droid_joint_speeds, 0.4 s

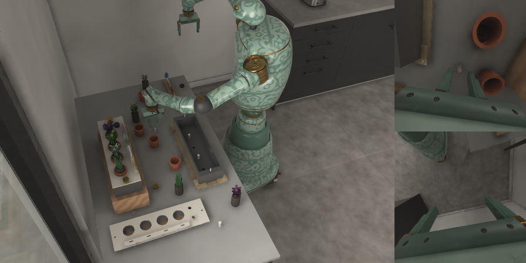R joints 134 75 -124 115 -115 108 -105, 398 -386 223, 0 0 -100, 95 30 0, 110. L joints 80 36 -82 67 110 -101 -8, 577 278 59, -1 1 -100, 94 33 -1, 34. Torso joints 351. Base. Camera 353 1646 1438, 0 -69 -72, -100 0 0

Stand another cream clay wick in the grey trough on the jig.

[0.00, 0.00, 0.00, 0.00, 0.00, 0.00, 0.00, 0.00, -0.11, -0.06, 0.01, -0.11, -0.12, 0.14, -0.10, 0.69, 0.000, 0.000, 0.000, 0.000]
